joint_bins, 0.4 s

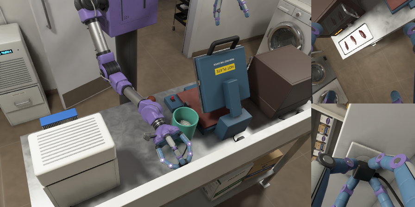R joints 32 3 66 -14 -22 -132, 925 -321 1003, 98 -14 -16, -10 37 -92, 37, tips 0 -27 178, 27 0 177, 0 30 178, -25 0 177. L joints 17 125 130 -96 80 -74, 466 414 1262, 41 15 -90, 5 -99 -14, 195, tips 0 110 179, 110 0 179, 0 -110 179, -110 0 179. Camera 1226 -760 1881, -52 45 -72, 61 79 6

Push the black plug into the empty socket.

138 129 112 121 135 131 29 128 128 128 127 130 127 125 128 128 129 127 127 127 130 128 130 126 128 255 128 128 128 128 128 128 128 128 128 128 128 128
